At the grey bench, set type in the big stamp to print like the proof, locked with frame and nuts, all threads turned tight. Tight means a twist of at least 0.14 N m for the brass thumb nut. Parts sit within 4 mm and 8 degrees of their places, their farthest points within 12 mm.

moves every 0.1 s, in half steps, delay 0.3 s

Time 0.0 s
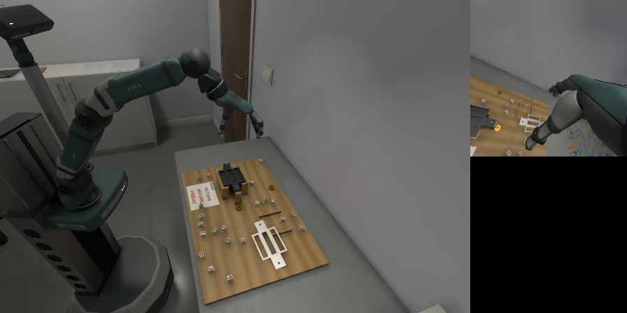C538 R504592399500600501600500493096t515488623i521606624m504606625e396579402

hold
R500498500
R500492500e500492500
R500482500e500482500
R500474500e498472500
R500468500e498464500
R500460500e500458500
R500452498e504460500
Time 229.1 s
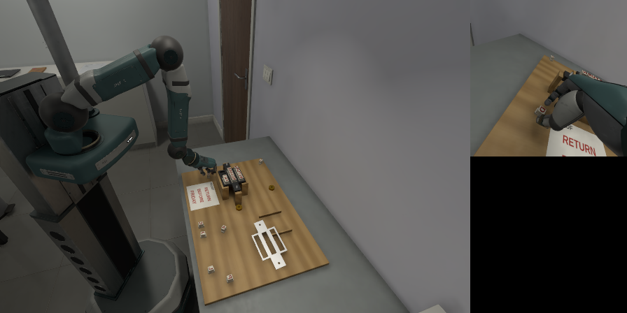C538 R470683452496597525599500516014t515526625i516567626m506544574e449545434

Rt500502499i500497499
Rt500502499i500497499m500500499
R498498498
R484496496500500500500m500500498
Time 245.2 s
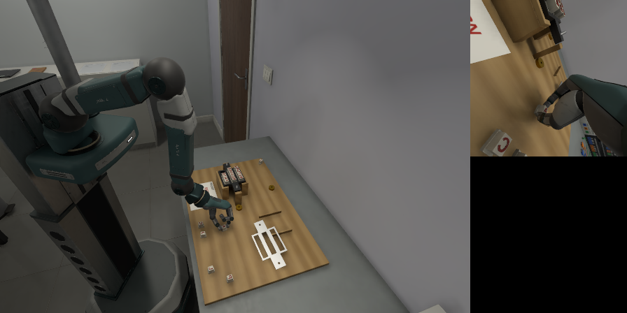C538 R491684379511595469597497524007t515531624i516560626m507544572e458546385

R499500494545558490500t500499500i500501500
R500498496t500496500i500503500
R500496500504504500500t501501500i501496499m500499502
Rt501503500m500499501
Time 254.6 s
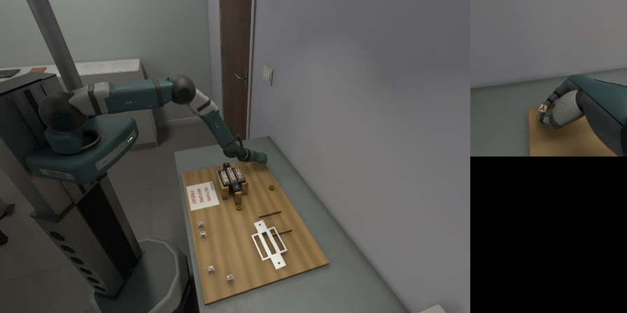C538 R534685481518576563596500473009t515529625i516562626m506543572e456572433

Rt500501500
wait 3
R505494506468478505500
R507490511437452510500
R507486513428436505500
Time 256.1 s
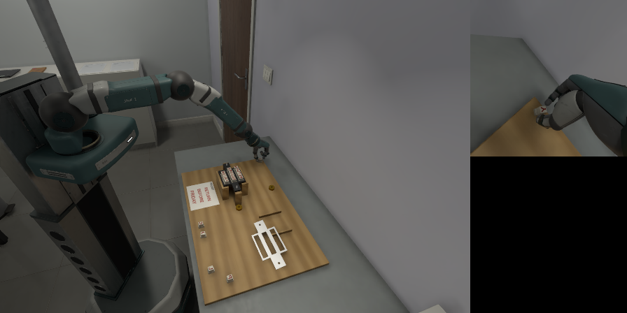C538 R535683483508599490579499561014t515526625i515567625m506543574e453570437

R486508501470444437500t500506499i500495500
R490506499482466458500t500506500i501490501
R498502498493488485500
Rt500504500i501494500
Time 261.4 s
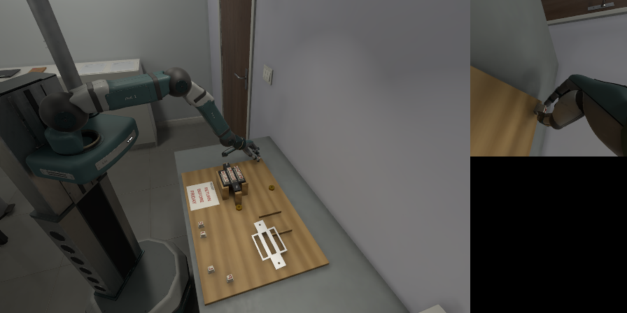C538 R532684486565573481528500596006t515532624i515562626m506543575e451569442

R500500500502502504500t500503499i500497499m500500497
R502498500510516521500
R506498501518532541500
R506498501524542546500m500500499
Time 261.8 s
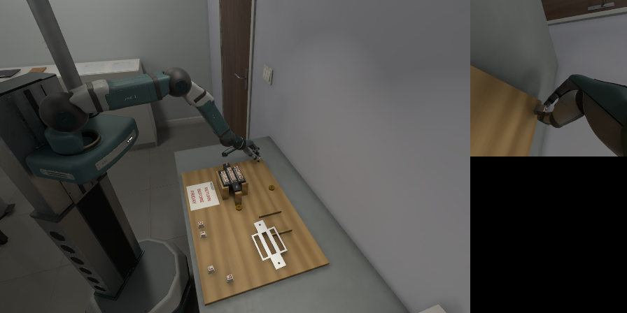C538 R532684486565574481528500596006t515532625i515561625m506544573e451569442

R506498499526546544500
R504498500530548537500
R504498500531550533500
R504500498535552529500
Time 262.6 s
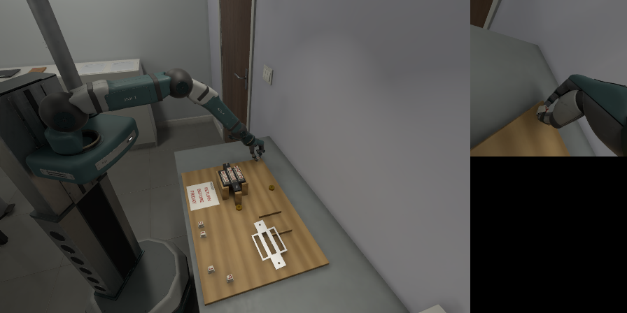C538 R531684486508600497582495557005t515532624i515561625m506544572e453569438

R500494500502502500500t500503499i500498499m500500502
R500496500496494498500t501504499m500500501
R493494495i500496500
R471472471498500500500m500500499
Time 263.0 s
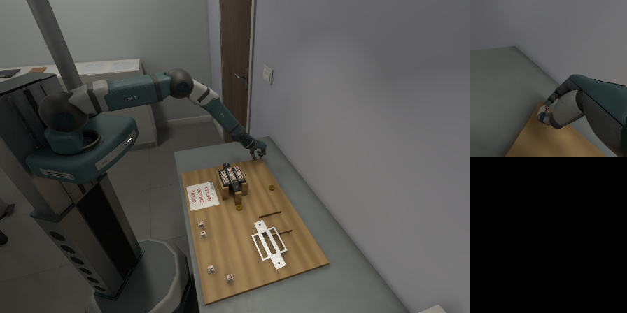C538 R531684486503599512592493538008t515531624i516562625m506544572e453568438

R447444445500504500500t500502500
R429434428500506500500m500500499
R424438423500506502500
R424442423498506502500
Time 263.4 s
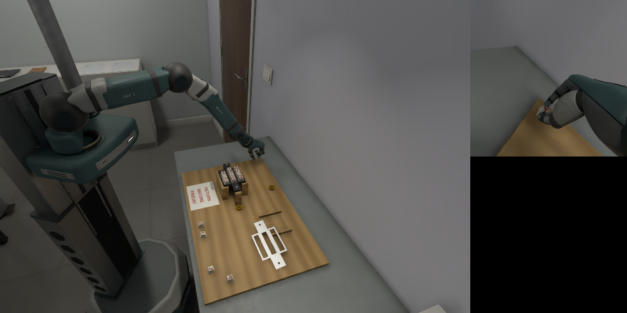C538 R526678481504599511592493538005t515532624i515561626m506544572e452557436

R422442423498506502500
R422442421500508500500
R422444421500508500500
R422456421498508502500
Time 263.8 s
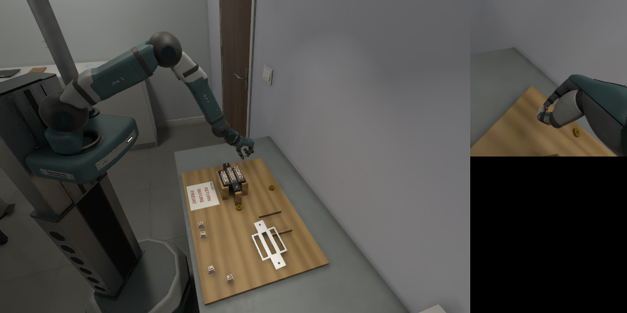C538 R510665465504599510594493534006t515532625i515561626m506544572e447536429

R424472421498510502500
R435504432500508502500
R449534447498506502500
R471538471498504502500
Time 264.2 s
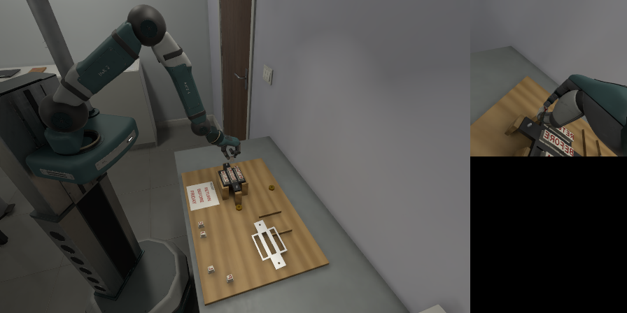C538 R493656448505599511596492527006t515532625i515561626m506544572e440522422

R491524489
hold
R502502498
hold
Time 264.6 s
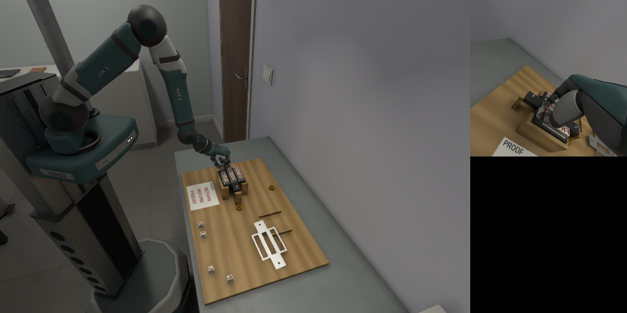C538 R486662441504599510597493524006t515532625i515561626m506544572e443525420

R500500500
R500500500
R501500494498498496500
R503502488495496494500
R503504490
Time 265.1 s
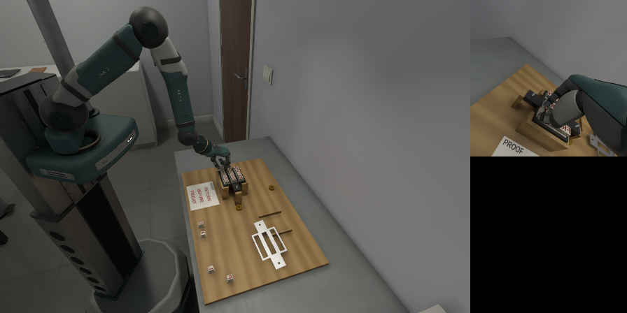C538 R487662441504599510597493524006t515532625i515561626m506544572e443525420

R502508496498498498500
R500512500
R500514500
hold
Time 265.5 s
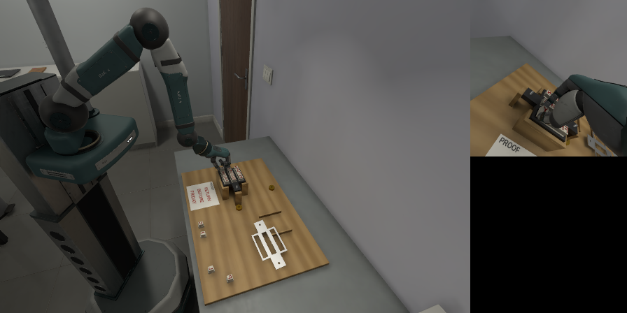C538 R487663439507599508596492526006t515532625i515561626m506544572e444526420

hold
hold
R500500500
R500502502
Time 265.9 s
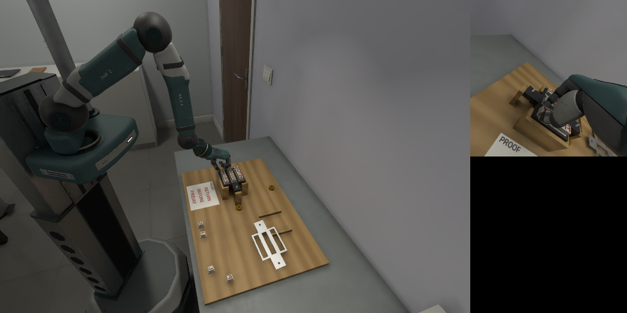C538 R487665439507599508596491527006t515532625i515561626m506544572e445528420

Rt500501500i500499500
R498500500t500499500i500501500
Rt500497500i500503500
hold
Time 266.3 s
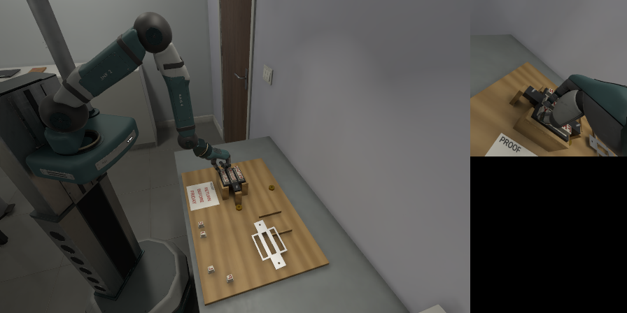C538 R487665440507599508596491527006t515532625i515561626m506544572e446528420

hold
Rt501500500m500500501
Rt500501500m500500502
hold
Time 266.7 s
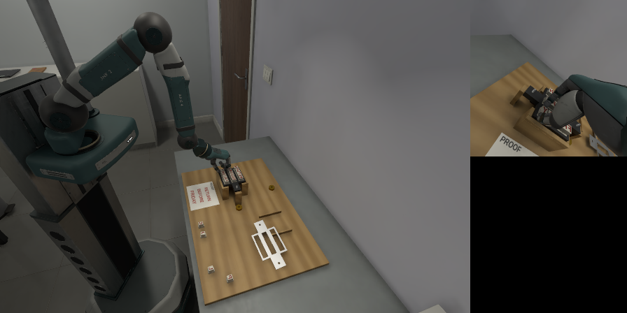C538 R487665440507599508596491527010t515529625i515563626m506544572e445528420

hold
R500486500
R505470493500502500500t500496500i499504500
R532466459498510504500
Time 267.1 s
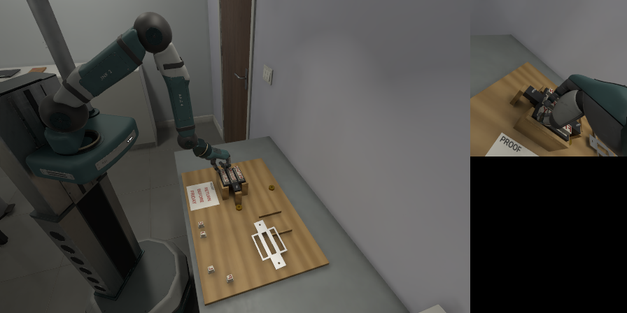C538 R487665440507599508596491527009t515530625i515564626m506544573e445528420

R563470422495520511500
R581482400495524513500
R582498394495524513500
R580512394495522513500
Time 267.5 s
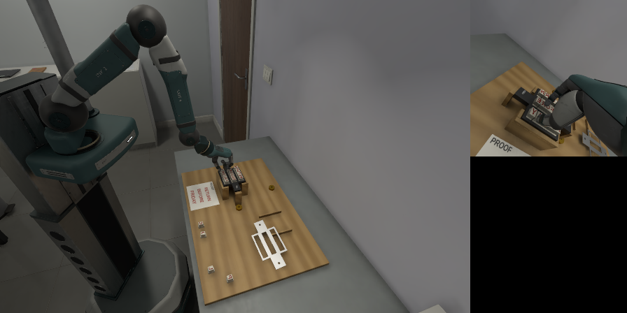C538 R493659432504600506598495520014t515526625i515567626m506544574e443523414

R582522394495522513500
R580532394497520512500
R578538394497518512500
R579542396497516512500
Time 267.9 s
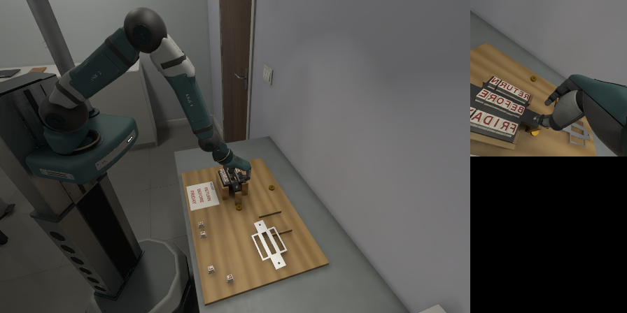C538 R510661410495600503600505503015t515526625i515567626m506544574e448527402

R579542396499514512500
R575542399499514512500
R570538407499512510500
R561532420499510508500
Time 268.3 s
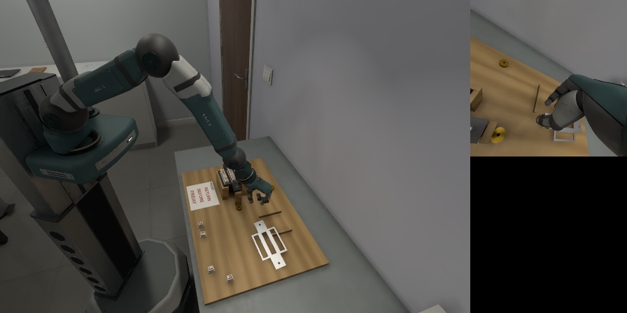C538 R527669389485599503598515490015t515526625i515567626m506544574e456540391

R546526437501508506500
R528522461
R512518481
R503510492
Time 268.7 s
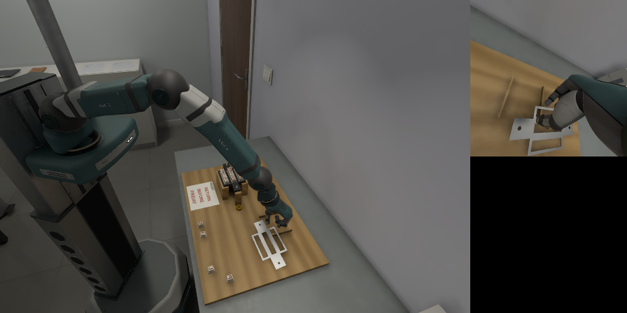C538 R539676373478597504596523483015t515526625i515567626m506544574e461557382

hold
R502500500500500500500
R500500500
hold
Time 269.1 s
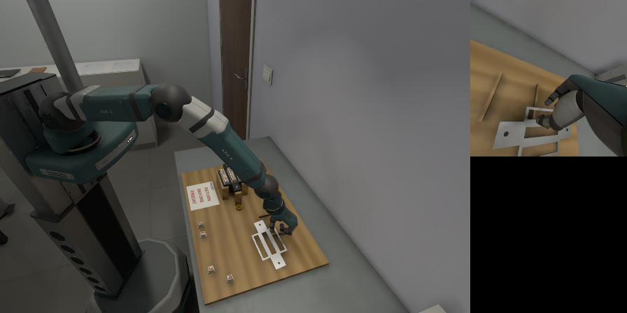C538 R541679370478597504596523482015t515526625i515567626m506544574e461561381

R500500500
R502506500501500506500
R502514502503500510500
R502518502503500510500
R502516500501500506500
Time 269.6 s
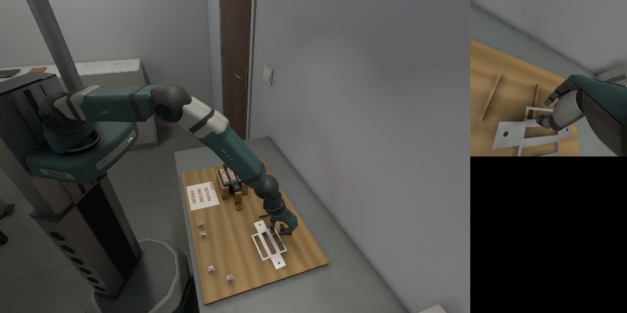C538 R541679370477597504596523482015t515526625i515567626m506544574e461562381

R496510498
R492504497
R487500495500502500500
R483500494
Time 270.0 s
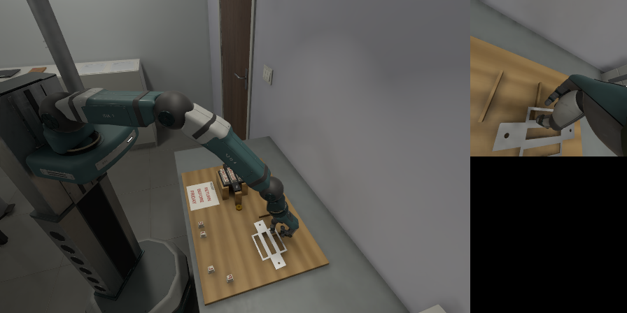C538 R541682370471596505594529482015t515526625i515567626m506544574e462567381

R477500492500502500500
R473500490500502500500
R473500490500502500500
R473500490500502500500
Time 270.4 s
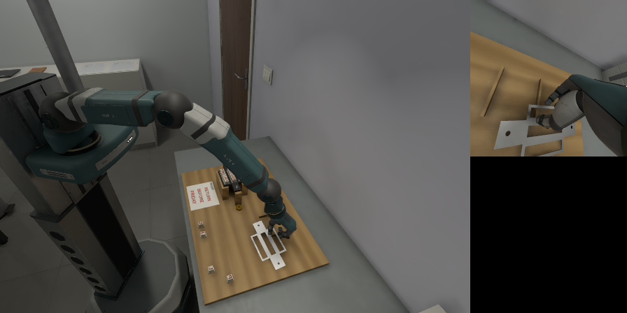C538 R538682369471596506594529482015t515526625i515567626m506544574e461564380

R477500492500502500500
R481500494
R489500495500502502500
hold
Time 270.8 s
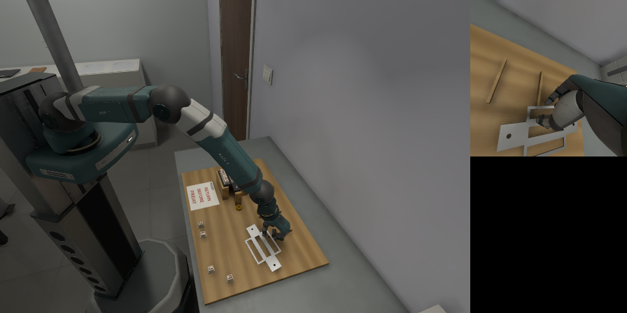C538 R533682367472596506594529480015t515526625i515568626m506544574e460559379

R500500500
hold
R501498494500502498500
R512490453499508494500
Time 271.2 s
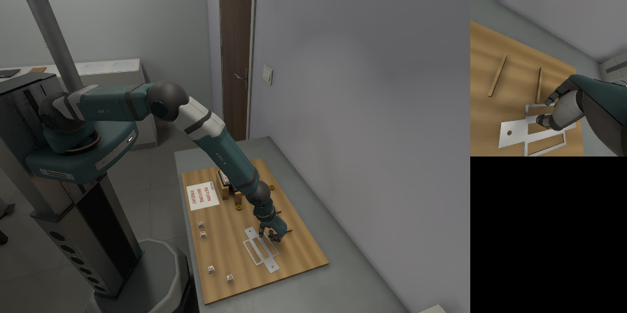C538 R531683366471596506593529479015t515526625i515568626m506544574e460559378

R520482414497514492500
R519488406497514492500
R515498424497512492500
R510508455
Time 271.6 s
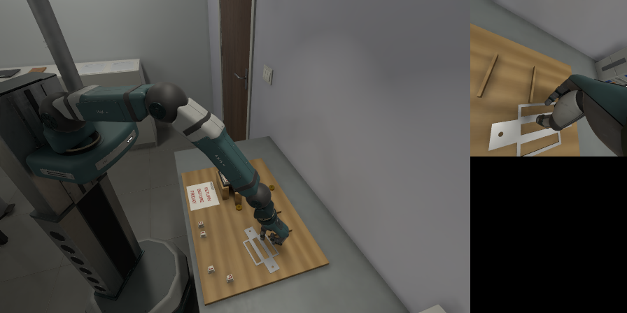C538 R533681358475597507593526474015t515526625i515568626m506544574e459559374

R506514477
hold
R502504496
hold
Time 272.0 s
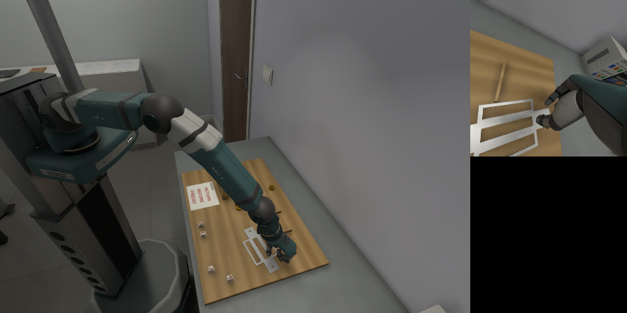C538 R536682347478597507592523469015t515526625i515568626m506544574e458564369

hold
R500506500
R500512500
R500516500
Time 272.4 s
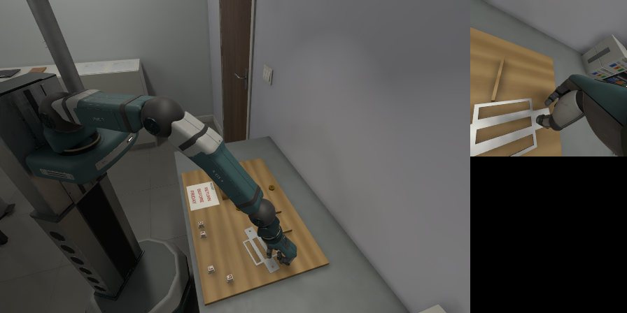C538 R536682346478597507592523469015t515526625i515568626m506544574e459564369

R500514500
R494508497500502500500
R487504493
R479504490500504500500i500500499
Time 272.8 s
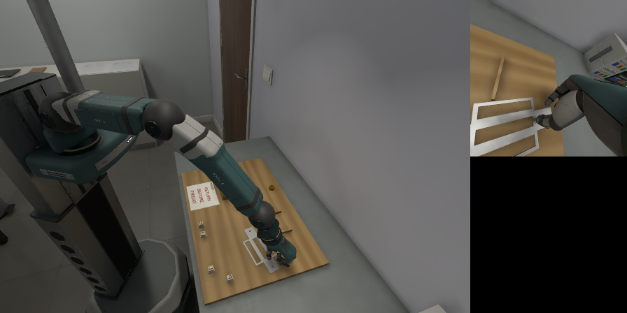C538 R536685346478597507592523469015t515526625i515567626m506544574e459567369

R475504486500504500500
R466502481500504502500
R460502480500506502500
R454502480500506500500
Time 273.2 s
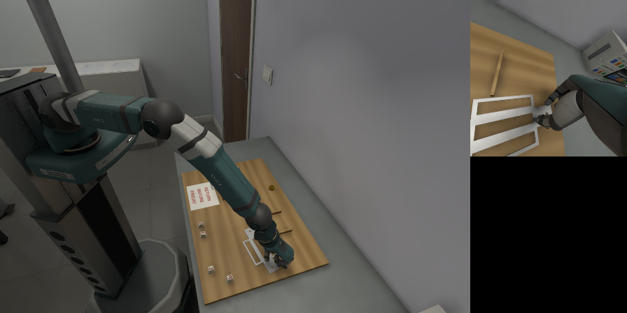C538 R533685345479598508592522466015t515526625i515567625m506544574e458565368

R452502482500506500500
R451500487500506502500
R451500489500506502500i500501501
R451502493
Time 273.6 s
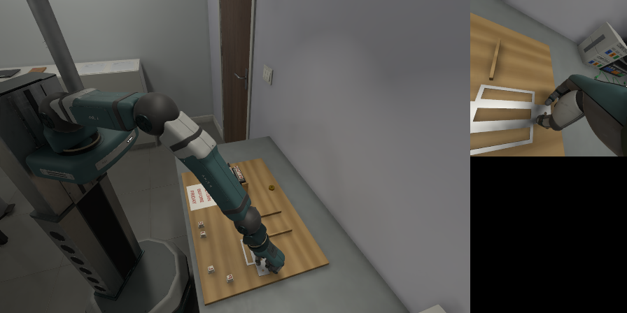C538 R524685341480598508590522463015t515526625i515567625m506544574e456559365

R455502496500504500500
R462502500i500499500
R470502499
R484492500500500500500
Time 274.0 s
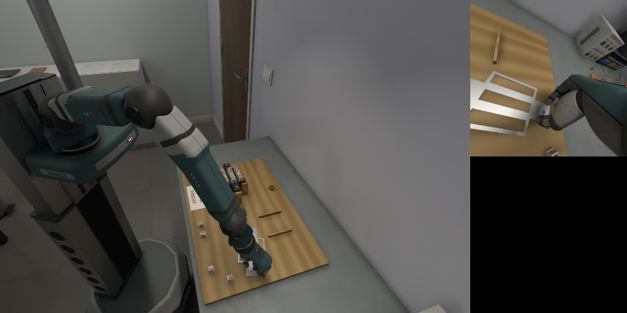C538 R514685339480598509589522460016t515526625i515569626m506544574e454554363

R498482500498500496500i500498500
R504476500495500492500i500499500
R500478500495500488500m500500501
R498484500495500490500
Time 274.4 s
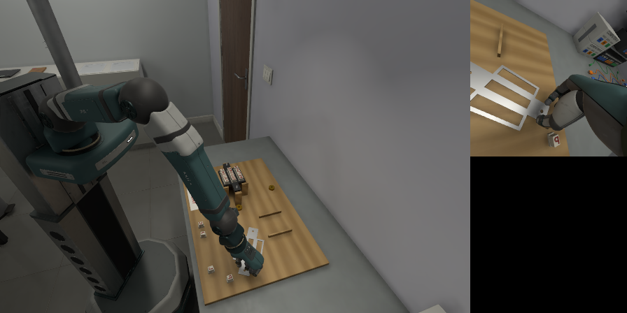C538 R511684339482598508589520459015t515526625i515568626m506544574e452550362

R500488500497500492500
R500494502
hold
R500500500
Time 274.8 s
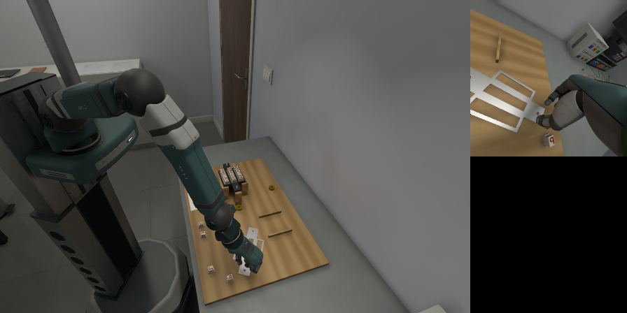C538 R511680339489599505590512458015t515526625i515567626m506544574e451547363

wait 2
Rt500496501i499506501
Rt500485502i499518502
Rt500472501i499530500
Rt501468498i501531497
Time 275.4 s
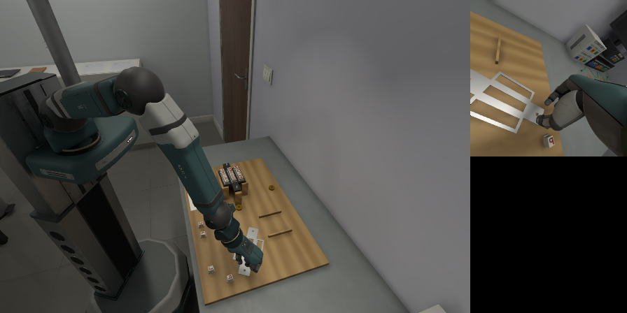C538 R511680339489599505590512458016t515525625i515568626m506544575e451546363

Rt501475496i501521496
hold
hold
hold
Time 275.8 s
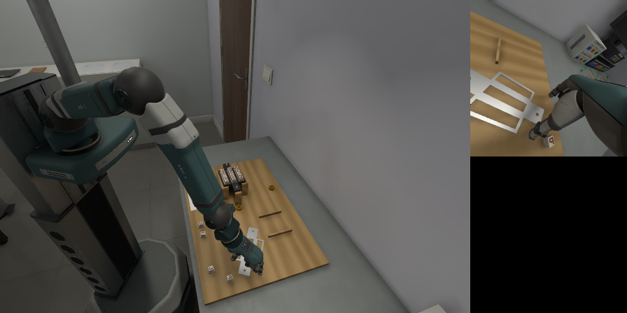C538 R511680339489599505590512458065t515493625i515602625m506544575e451546363

R505504550493486493500t500510501i500495501
R509510598489472487500t500516500i500489501
R510514604489472487500t500515499i500487501
R508518582491478489500t500512494i500487495
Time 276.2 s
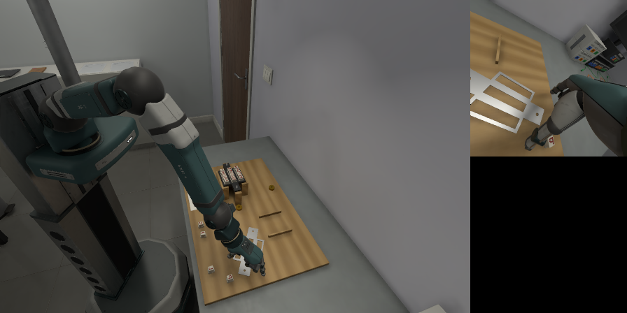C538 R512680343491600503592510461070t516489623i515604624m506544575e452546365

R508518541495488492500t500511487i500487487
R509516511t500510490i500490491
R506510499t500507498i501493499m500500498
Rt499501496i500498494m500500499
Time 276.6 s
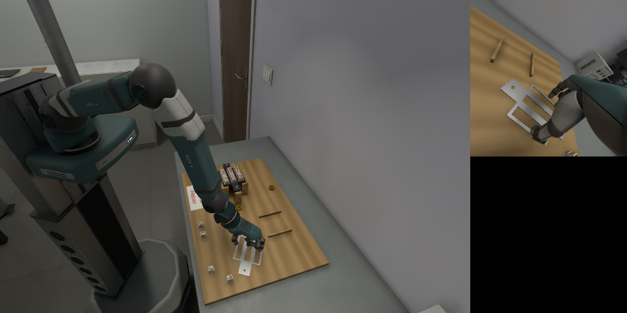C538 R513683359499600496597500477041t516509619i515585620m506544575e456548373

R500500500t500504495i500497498
Rt500509493i500493497m500500497
Rt500499500i500501499m500500501
Rt500501502i501497498m500500499
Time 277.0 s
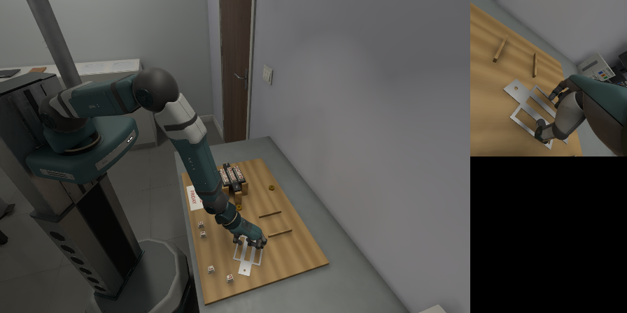C538 R514685359499600496597500477031t515515611i516578613m506544573e456549373

R500502498t500494501i500505498m500500502
R500508498t500501499i500499500m499500500
R500516498t500496499i499504500m500500501
R502520498t500501499i500499499
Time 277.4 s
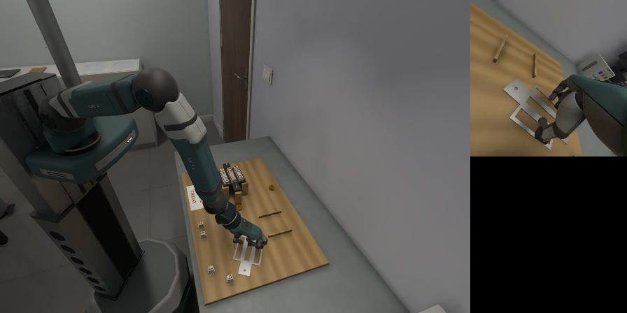C538 R514685359499600496597500477028t515517611i516576612m506544573e456550373

R502520498t500504499i500496498m500500497
R500516498t500506499i501494498
R500512500t500497499i500503499m500500501
R500508500
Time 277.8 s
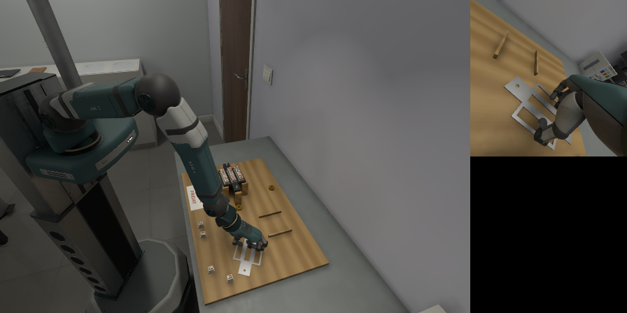C538 R515689358499600496597500476029t515517609i516577611m506544573e457553373

R500508500t500494500
hold
hold
Rt501504498i501497499
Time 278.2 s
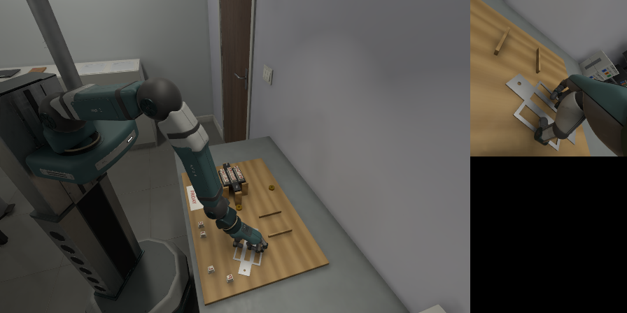C538 R515691358499600496597500476031t515515608i516578609m506544574e458555372

hold
Rt501504498
Rt500505499i500495499
Ri500495500
Rt500501500i500497500
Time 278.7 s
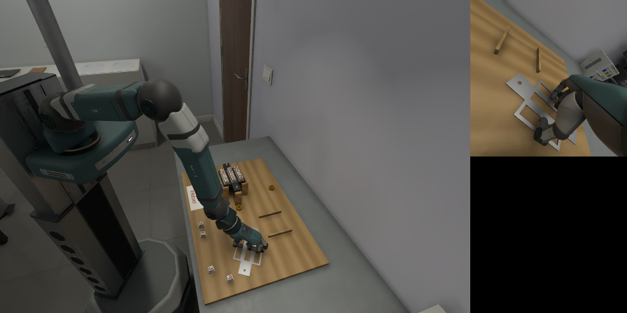C538 R515691358499600496597500476028t516518607i517576608m506544574e458555372

Rt501504499i501495498m500500499
Rt501509497i502491496m500500497
Rt501514497i502487495
Rm500500497
Ri502486495m500500497
Rt500514496m500500497
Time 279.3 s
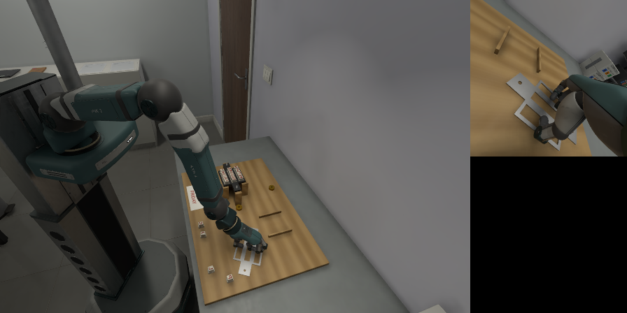C538 R515691358499600496597500476025t517519607i517575608m506544572e458555372

Rm500500497
R500498500
R498486504m500500497
R497470512500498500500
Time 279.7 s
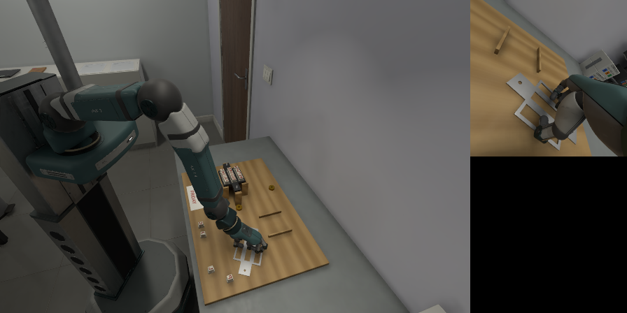C538 R515691358499600496597500476025t516519607i517575608m506544569e458555372

R494460527500496500500
R492454543500492500500m500500497
R488444565500488500500
R484436582500486500500
